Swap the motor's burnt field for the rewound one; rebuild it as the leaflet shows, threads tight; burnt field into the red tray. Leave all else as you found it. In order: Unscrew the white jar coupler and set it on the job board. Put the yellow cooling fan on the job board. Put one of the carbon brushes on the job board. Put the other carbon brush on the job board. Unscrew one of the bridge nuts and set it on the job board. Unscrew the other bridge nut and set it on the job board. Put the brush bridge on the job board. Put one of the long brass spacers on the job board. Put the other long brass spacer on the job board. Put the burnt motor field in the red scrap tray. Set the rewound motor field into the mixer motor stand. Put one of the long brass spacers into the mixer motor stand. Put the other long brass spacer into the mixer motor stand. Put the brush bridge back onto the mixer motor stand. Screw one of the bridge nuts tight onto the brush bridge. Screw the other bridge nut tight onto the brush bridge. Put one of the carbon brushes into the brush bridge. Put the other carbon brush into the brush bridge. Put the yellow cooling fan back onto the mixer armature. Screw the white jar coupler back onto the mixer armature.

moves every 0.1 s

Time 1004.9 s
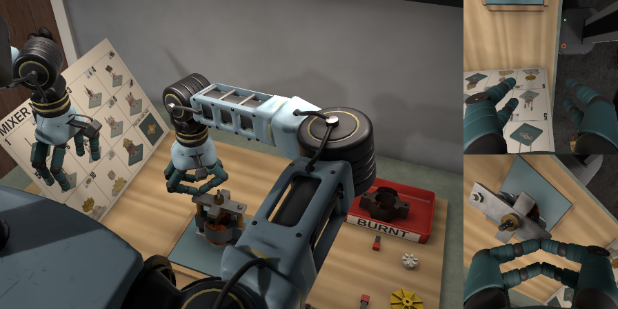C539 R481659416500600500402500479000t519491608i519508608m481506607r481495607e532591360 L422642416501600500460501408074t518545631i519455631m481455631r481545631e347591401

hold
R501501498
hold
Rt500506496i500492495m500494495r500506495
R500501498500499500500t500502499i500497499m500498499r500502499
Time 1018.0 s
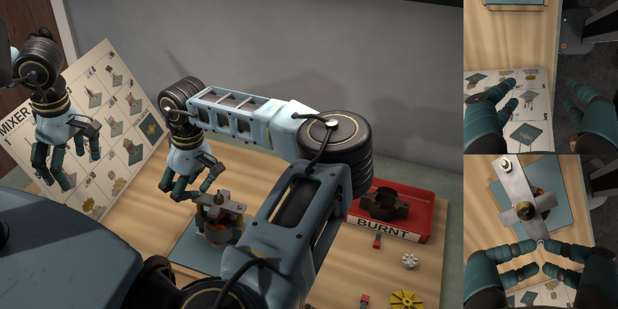C539 R479660414500600500437500422008t519488608i519512608m481510607r481490607e532592360 L422642416501600500460501408074t518545631i519455631m481455631r481545631e347591401

R495500488500428500500e503501498
R498500487500428500500i500500501m500502501r500498501e506500496
R500499487500428500500i500500501
R502499487500428501500t500500501m500502501r500498501
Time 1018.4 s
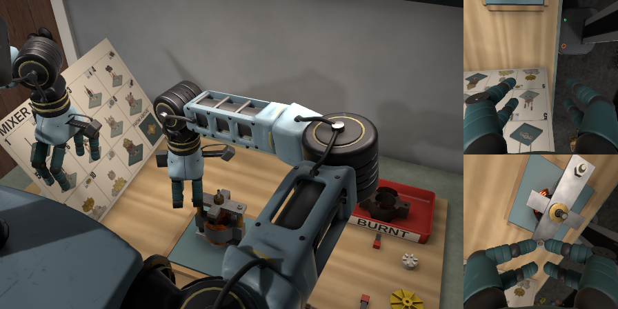C539 R478660410500600500516500401009t519487608i519512609m481512608r481488608e534593360 L422642416501600500460501408074t518545631i519455631m481455631r481545631e347591401

R504500488500431500500
R504500491500451500500
R503499495500473500500i500501500
R501499498
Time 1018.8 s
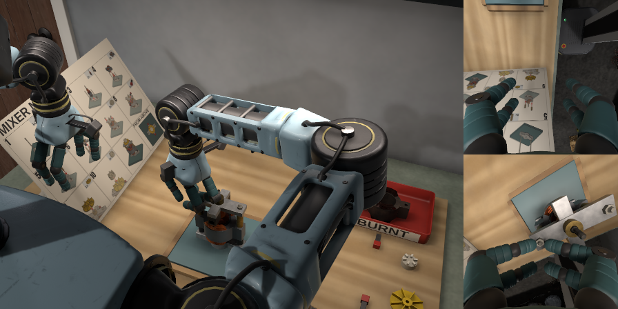C539 R479660408500600500564500423009t519487609i519513609m481512609r481487609e536593358 L422642416501600500460501408074t518545631i519455631m481455631r481545631e347591401

hold
hold
hold
Rt500505499i500495500m500495500r500505500
hold
